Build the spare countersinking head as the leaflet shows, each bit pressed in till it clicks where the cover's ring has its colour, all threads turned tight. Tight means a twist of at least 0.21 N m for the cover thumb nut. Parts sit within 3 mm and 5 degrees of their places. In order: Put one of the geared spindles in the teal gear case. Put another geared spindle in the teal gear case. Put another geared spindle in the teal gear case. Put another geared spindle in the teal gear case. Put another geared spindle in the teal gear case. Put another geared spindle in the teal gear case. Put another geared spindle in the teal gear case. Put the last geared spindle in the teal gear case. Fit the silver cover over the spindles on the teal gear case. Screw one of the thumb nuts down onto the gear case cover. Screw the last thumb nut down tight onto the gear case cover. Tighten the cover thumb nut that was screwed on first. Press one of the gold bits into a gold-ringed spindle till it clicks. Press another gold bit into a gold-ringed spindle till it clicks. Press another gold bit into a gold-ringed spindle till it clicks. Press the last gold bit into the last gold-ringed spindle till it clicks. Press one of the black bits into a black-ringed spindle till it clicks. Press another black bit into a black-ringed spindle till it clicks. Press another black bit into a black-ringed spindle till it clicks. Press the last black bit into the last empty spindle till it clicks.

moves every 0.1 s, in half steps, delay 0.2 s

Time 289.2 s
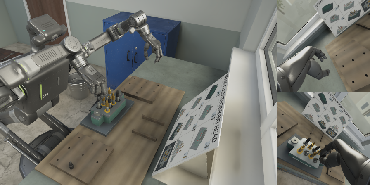C537 R464624408502600495590496456005t515536624i524554626m506558625r490543556l478542551e397582354 L524618487500600500410500545037t515479624i524428625m506427625r490460566l479461560e464607556

hold
R496498498
hold
R494500499499500496500t501516494i498492496m500492496
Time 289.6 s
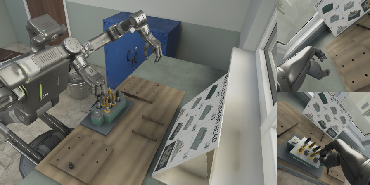C537 R464625408502600495590495456005t515536624i524554626m506558625r490543556l478542551e397582354 L524618487500600500410500545037t515479624i524428625m506427625r490460566l479461560e464607556

R491502501499500491500i498491496m500491496
R490506500499500491500t501517494
R493510500
R496514498
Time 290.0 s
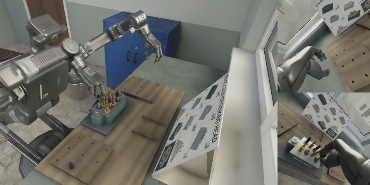C537 R463625408507600494589491456004t515536624i524553625m506558625r490543556l478542551e396582353 L524618487500600500410500545037t515479624i524428625m506427625r490460566l479461560e464607556

R497516500
R497514500
R496514501
R497514500
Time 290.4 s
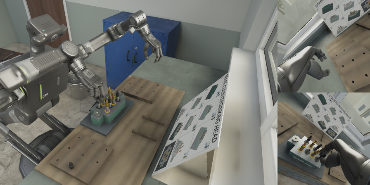C537 R463628408507600494589491456004t514536624i524553625m506558625r490543556l478542551e396583353 L523618487500600500410500545037t515479624i524428625m506427625r490460566l479461560e464607556

hold
R496506498500500500500
hold
hold
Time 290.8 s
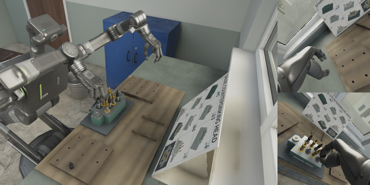C537 R463629408508599494589490456004t514536624i524553625m506558625r490543556l478542551e397583353 L523618487500600500410500545037t515479624i524428625m506427625r490460566l479461560e464607556

R497502500t502513496i499494498m499493497
R496496498t501504499i500498499m500498499
R498494497t500499500i500501500m500501500
R498488497t500499500i499502500
R500478497t500498500i499502500m500502500
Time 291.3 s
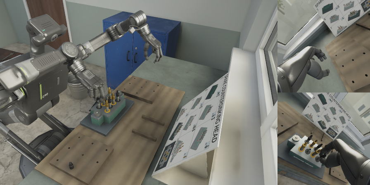C537 R463628408508600494589491456005t514536624i524553625m506558625r490543556l478542551e396583353 L524618487500600500410500545037t515479624i524428625m506427625r490460566l479461560e465607556

R502470496t500498500i500502500m500502500e492488506
R500478497t500495500i500507500m500505500r500499501l500499501
Rt500496500i500508500m500504500r500499502l500500503
Rm500502500r500498506l500499504
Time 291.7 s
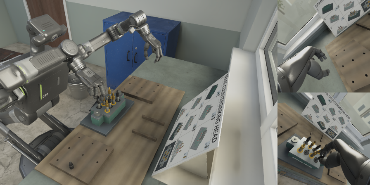C537 R463625407508600494589491456011t514533624i524556625m506561625r490543556l478542551e395582353 L523618487500600500410500545037t515479624i524428625m506427625r490460566l479461560e464607556

Rt501499500r500499504l501498506
Rt501500500r500497504
Rr500498503l500499502
Rr500499503l500500502
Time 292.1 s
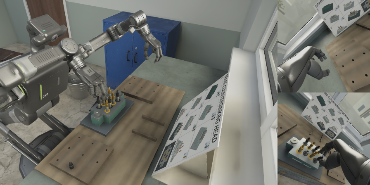C537 R463624407507600494589491456019t515530624i524563625m506564625r490541561l478540556e395582353 L524618487500600500410500545037t515479624i524428625m506427625r490460566l479461560e464607556

Rr500500502
R496500498r500500502
Rr500501502
Rl501499501
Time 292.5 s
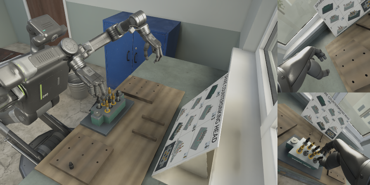C537 R463624407507600494589491456019t515530624i524564625m506564625r490539564l478540559e395582353 L524618487500600500410500545037t515479624i524428625m506427625r490460566l479461560e464607556

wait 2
Rt500505500i500496500m500495500
R496498501
Rt500505500i500496500m500495500
R497498502t500505500i500495500m500495500
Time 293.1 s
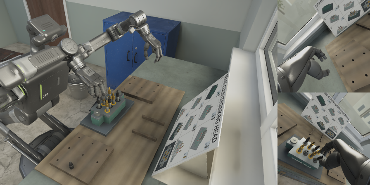C537 R463625407507600494589491456015t515532625i524562625m506561625r490540566l479539560e395582353 L524618487500600500410500545037t515479624i524428625m506427625r490460566l479461560e464607556

Rt500505500m500495500
R497500500t500505500i500495500m500495500
R496504498i500495500m500495500
R496510498t500500499i500495500m500500499
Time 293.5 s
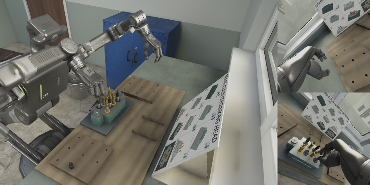C537 R463625408507600494589491456004t515537625i524556625m506556626r490540566l479539560e395582354 L524618487500600500410500545037t515479624i524428625m506427625r490460566l479461560e465607556

R497516500t500505499i500499500m500498499
R496518501t500510497i499499499m500497498r500500498l500500498
R496520501t501514496i499498498m500495499r500500497l500500497
R496522501t501514495i499497498l501500497
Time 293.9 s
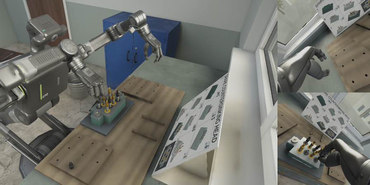C537 R463626407508599494589490456001t515538625i524553626m506554624r490540566l479539560e395582353 L523618487500600500410500545037t515479624i524428625m506427625r490460566l479461560e464607556

Ri499496498r500500497l501500497
Rt500512496m499495499r500500497
R497506500l500500498
R497500500r500500497l500500498
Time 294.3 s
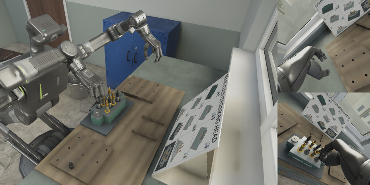C537 R463627408508599494589490456000t516540624i523552624m506553624r490540562l479539556e396583353 L523618487500600500410500545037t515479624i524428625m506427625r490460566l479461560e465607556

hold
R497500500r500501497l500501498
hold
hold
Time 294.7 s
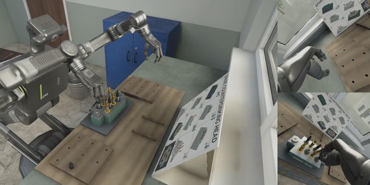C537 R463627408508600494589490456000t516540624i523552624m506553625r491540559l479539554e396583353 L524618487500600500410500544037t515479624i524428625m506427625r490460566l479461560e465607556

Rr499501498l500501499
Rt500505498i500499500m500497499r500500499
R497500500t500499500i500501500m500499500r500500501l500500501
R496498498m500501500l500499501
Rt500499500i500502500m500502500r500500501
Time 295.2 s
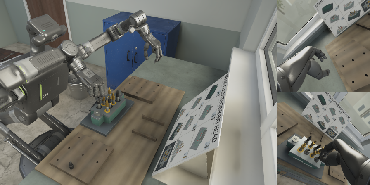C537 R463627408508600494589490456000t516540624i523552624m506553625r490541557l479541552e396583353 L523618487500600500410500545037t515479624i524428625m506427625r490460566l479461560e465607556

R498486497t500499500i500503500m500503500
R496466495t500497500i500504500m500504500
R494456475t500491499i501511500m500510500r500500502l501500502
R487470438501500502500t499491500i500510501r500499504l500500503
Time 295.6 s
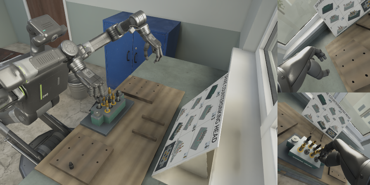C537 R463625407507600494589491456003t516538625i523555624m506556625r490541558l478540553e395582353 L524618487500600500410500545037t515479624i524428625m506427625r490460566l479461560e465607556

R481486405i500507501
R479498389502500503500m501502500r500498503e437540437
R478500388502500503500r500500502l500500502e433542442
R477500390r500500502e435544448
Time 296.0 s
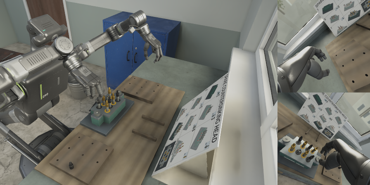C537 R461620395507600495589492456021t515529625i523565625m506565625r491540562l478540556e386587344 L523618487500600500410500545037t515479624i524428625m506427625r490460566l479461560e465607556

R479500392501500502500r499501503l501499503e436546453
R479500389502500503500e441546459
R479500389e444544467
R479502389502500503500l500500501e447542472
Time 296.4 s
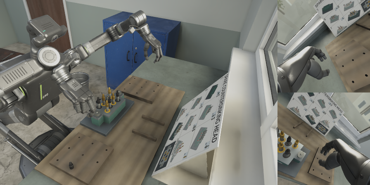C537 R457621373505600496589494456022t515528625i523565625m507565625r490540565l479539558e373595334 L523618487500600500410500545037t515479624i524428625m506427625r490460566l479461560e464607556

R480512394
R480528398502500503500
R482552414502500503500
R487576435502500503500
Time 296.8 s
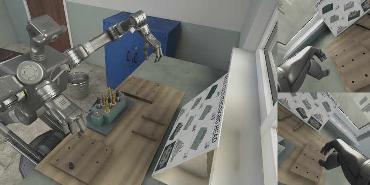C537 R454622352503600498590497456022t515528625i523565625m507565625r490540566l478539560e363604329 L523618487500600500410500545037t515479624i524428625m506427625r490460566l479461560e464607556

R492584461
R495578484501500502500
R496564498
R498550501
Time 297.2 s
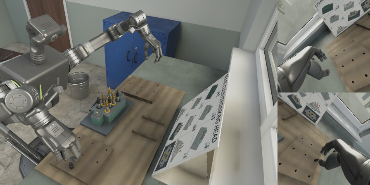C537 R452637340500600500590499456022t515528625i523565625m507565625r490540566l478539560e357613326 L523618486500600500410500545037t515479624i524428625m506427625r490460566l479461560e464607556

R498532501e494506499
hold
hold
R498498501
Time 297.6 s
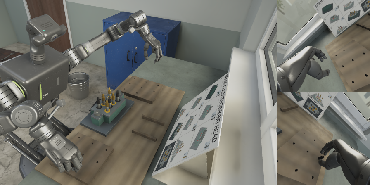C537 R452646340500600500590500456022t515528625i523565625m507565625r490540566l478539560e356615325 L523618487500600500410500545037t515479624i524428625m506427625r490460566l479461560e464607556

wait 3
R498498501
hold
hold
R497500502t500506500i500495500m500496501
hold
R497500502t500506500i500495500m500495500
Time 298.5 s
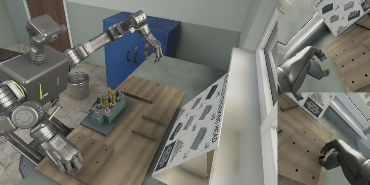C537 R452646340500600500590500456020t515529625i523564625m507565625r490540566l478539560e356615325 L523618487500600500410500545037t515479624i524428625m506427625r490460566l479461560e464607556

Rt500506500i500495500m500494500
Rt500506500i500495500m500494500
Rt500500499i500495500m500494500
Rt500500499i500495500m500500499
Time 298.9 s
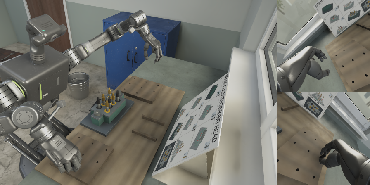C537 R451647340500600500590500456008t515535625i524557626m507559626r490540566l478539560e356615325 L523618487500600500410500545037t515479624i524428625m506427625r490460566l479461560e464607556

Ri500494500
Rt500509498i500499499m499496498
R498496501t501514497i499499498m499493498r500501498l501500498
R498490501t501513497i499498498r500500497
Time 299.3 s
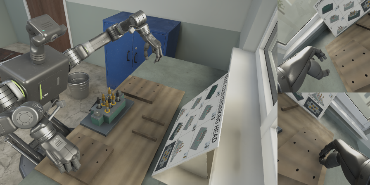C537 R451647340500600500590500456007t515534625i524553626m506558625r490540566l478539560e356615325 L523618487500600500410500545037t515479624i524428625m506427625r490460566l479461560e464607556

R498480501t501511497l501500497
R498462501t500509497i499496498m500493497r500500497l501500497
R498446501r500500497
R498424501i499496499m500492497r500500497l501500498
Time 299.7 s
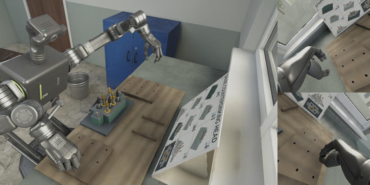C537 R451642340500600500590500456005t515536625i524554625m506558626r490540562l479539556e356614326 L523618486500600500410500545037t515479624i524428625m506427625r490460566l479461560e464607556

R501410504i499497499r500500497l500500498
R504398519499500498500e529450516
R508400539497500500500t500510497r500501497l500501498
R517416567
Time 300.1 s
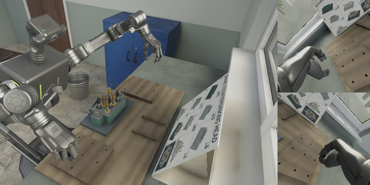C537 R452628341500600500590500456005t515536625i524554625m506557626r490540560l479539554e360608327 L523618486500600500410500545037t515479624i524428625m506427625r490460566l479461560e464607556

R521442591497500500500
R526470607r500501499l500501499
R527488612499500498500e555454532
R528498613499500498500
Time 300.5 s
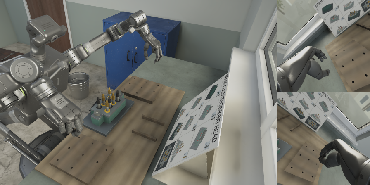C537 R456615357501600498590498456005t515536625i523554625m506557626r490541558l479540552e369598332 L523618487500600500410500545037t515479624i524428625m506427625r490460566l479461560e465607556

R525498613t499511497m500492496r500501499l500501499
R526498614499500498500t499510497i500498500
R527498612499500498500t499511497r500501499
R527500612499500498500t500512496m499491496r499501499e566458561
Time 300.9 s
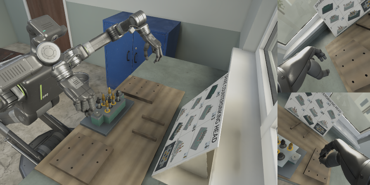C537 R462615383502600497590497456005t515536625i524554625m507557626r490542557l478542551e381589341 L523618487500600500410500545037t515479624i524428625m506427625r490460566l479461560e465607556

R525498613499500498500e564458567
R525496613e564460575
R525500610499500498500t499512496m499491495r500501500e562468576
R524514601i499497498
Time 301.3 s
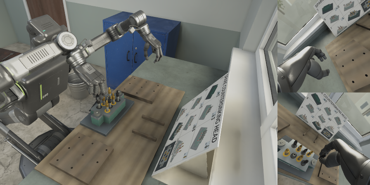C537 R467615402502600495590496456005t515536625i524554625m507558626r490542556l478542551e394581354 L523618487500600500410500545037t515479624i524428625m506427625r490460566l479461560e465607556

R518530586499500498500m499490495
R510540552
R504540522t500513496
R498528501i499498500
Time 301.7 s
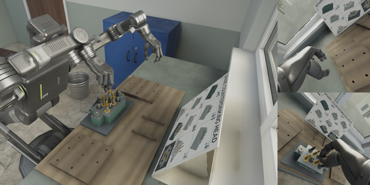C537 R471620419503600494589495456005t515536625i524554625m506557626r490543556l478542551e404578366 L524618487500600500410500545037t515479624i524428625m506427625r490460566l479461560e464607556

R496514498t499513496
hold
hold
hold
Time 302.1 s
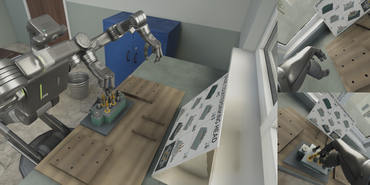C537 R471624420503600495589495455005t515536625i523554625m506557626r490543556l478542551e405579365 L523618487500600500410500545037t515479624i524428625m506427625r490460566l479461560e464607556

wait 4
R496496498
hold
hold
hold
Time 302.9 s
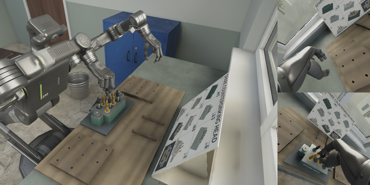C537 R471624420503600495589495456005t515536625i523554625m506557626r490543556l478542551e405579365 L524618487500600500410500545037t515479624i524428625m506427625r490460566l479461560e464607556

R496504501499500496500t499515495i499496499m500489495
R496508501500500490500t499518494i499495498m500487494
R494510499t499519493m500487493
R494512499
R497514500
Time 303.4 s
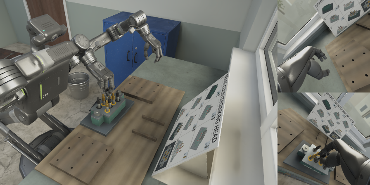C537 R471626420507600495589491456004t514536625i523553625m507558626r490543556l478542551e404580364 L524618487500600500410500545037t515479624i524428625m506427625r490460566l479461560e464607556

R497514500
R497514500
R497514500
R497512500
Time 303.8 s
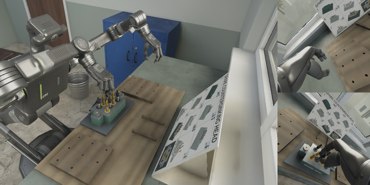C537 R470628420508600495589491456004t514536625i524553625m507558625r490543556l478542551e405580364 L523618487500600500410500545037t515479624i524428625m506427625r490460566l479461560e464607556

hold
hold
hold
Rt501519493i499497499
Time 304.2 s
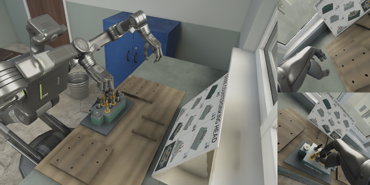C537 R470628420508600495589491456004t514536625i523553625m507558625r490543556l478542551e405581364 L523618487500600500410500545037t515479624i524428625m506427625r490460566l479461560e465607556

R499504498t500510497i500499499m499493497
R497498500t499500500i500499500m500499500
R499494498t500499500i500501500m500501500
R498492497t500498500i500502500m500501500
R499486496i500503500m500502500
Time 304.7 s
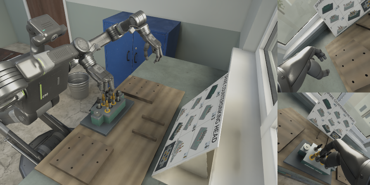C537 R471628420507600495589491456007t514535625i524554625m507559626r490543556l478542551e405581364 L524618487500600500410500545037t515479624i524428625m506427625r490460566l479461560e465607556

R499476496t500498500i500503500m500503500
R499474496t501495499i500508500m500507499r500498503l501498502
Rt501496499m499505499r500499503l500499503
Rm499501500r500498506l501498506
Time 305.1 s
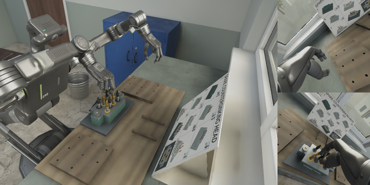C537 R471625419507600495589491456014t514532625i524558625m507563625r490543557l478541551e404580364 L523618487500600500410500545037t515479624i524428625m506427625r490460566l479461560e464607556

R499498498r500500504l500500504
Rl500500502
Rt501503500i500499500m500498500r500499504l500499503
R496500501t500504501i500497501m500495500r500499504l501499503
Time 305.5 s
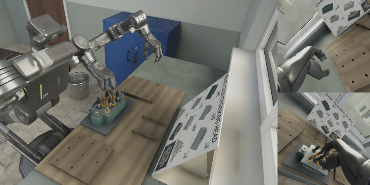C537 R471624419507600495589491456020t515529624i524563625m506564625r490541562l478540556e404580364 L524618487500600500410500545037t515479624i524428625m506427625r490460566l479461560e464607556

Rm500495500
R496500501t500504500i500496500m500495500
Rt500506500i500494500m500495500
Rt500506500i500494500m500495500
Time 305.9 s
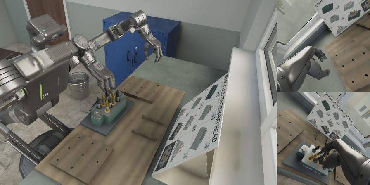C537 R471625419507600495589491456011t515533625i524560626m506559625r490540566l479539559e404580364 L524618487500600500410500545037t515479624i524428625m506427625r490460566l479461560e464607556

R496500498t500505500i500494500m500494500
R496504498t500502499i500495499m500497499
R496510498t500506498i499498499r500500499
R497516500t501510496i499497498m499496497r500500497l500500498
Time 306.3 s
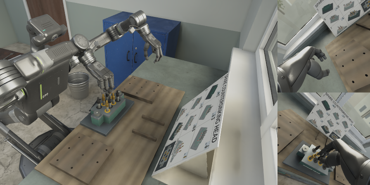C537 R471625419507600495589491456001t515537625i524553625m507554626r490540566l479539559e404580364 L523618487500600500410500545037t515479624i524428625m506427625r490460566l479461560e464607556

R496518501t501513495i499497498e501502502
R496522501t501511496m500495498r500500497l501500497
R494522502t500509497r500500497
R496522501l501501497
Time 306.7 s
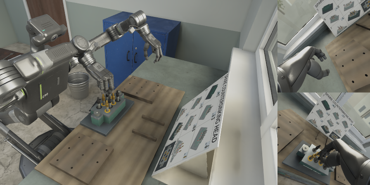C537 R471626419509599494589490455000t516541623i523551624m506556624r490540563l479539557e404580364 L523618487500600500410500545037t515479624i524428625m506427625r490460566l479461560e465607556

R496520501t500509497r500500497
R498510501
R497500500r500501497l500500498
hold
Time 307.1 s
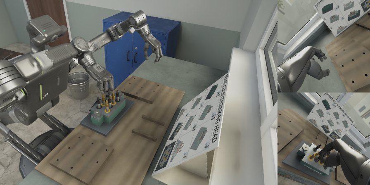C537 R471627419508600494589490455000t516541624i524551624m507555624r490540560l479540554e404580364 L523618487500600500410500545037t515479624i524428625m506427625r490460566l479461560e465607555

R497500500
Rm499495498r500501498l500501498
hold
hold
Rt500505499i500499500m500497499
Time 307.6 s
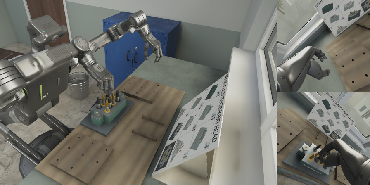C537 R471627419507600495589491456000t516541624i524551624m506555625r490542557l479541552e404580364 L524618487500600500410500545037t515479624i524428625m506427625r490460566l479461560e465607556

R497500500t500499500i500501500m501500500r500500501l500499501
R497498500m501501500
R497494500t500498500i500502500m500502500
R498476497t500498500i500503500m500503500
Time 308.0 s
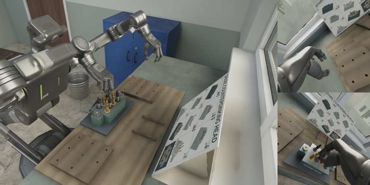C537 R470627419507600495589491456000t516539624i524552624m507556625r490542557l478540552e404580364 L523618487500600500410500545037t515479624i524428625m506427625r490460566l479461560e465607556

R492456489t500497500i500504500m500503500
R472454458t500492500i500509501m500508500r500499503l500500502
R453468428501500502500t499492500i500509501r500497503l501498503
R441480405502500503500i500507501r500499506l501499505
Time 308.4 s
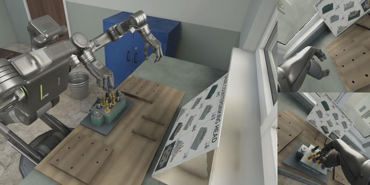C537 R469621417507600495589491456008t516536624i524557624m507560625r490541558l478540553e401579362 L524618487500600500410500545037t515479624i524428625m506427625r490460566l479461560e465607556

R440486400504500505500e423524425
R440486400i500502500e418528428
R440486403502500503500t500499500r500500502l500500502e419532435
R440486403502500503500r500500502e419540440
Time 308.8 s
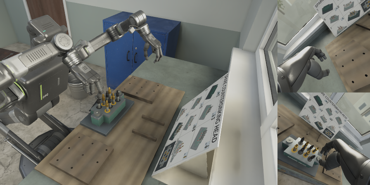C537 R458618398505600497589494455020t515530624i524564625m507565625r490540564l479539557e386583347 L523618487500600500410500545037t515479624i524428625m506427625r490460566l479461560e465607556

R438486401502500506500e418544445
R440488400l500500501e422548453
R440486400502500503500e423548462
R441486405502500503500e427548467
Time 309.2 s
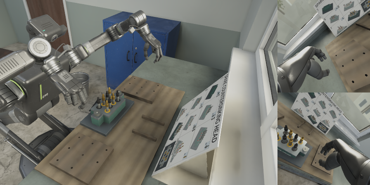C537 R446615378503600498590497456021t515529624i524565625m507565625r490540566l479539559e370592336 L523618487500600500410500545037t515479624i524428625m506427625r490460566l479461560e465607556

R445486411502500503500e435544475
R457490430
R469494451501500502500
R482494476500500503500
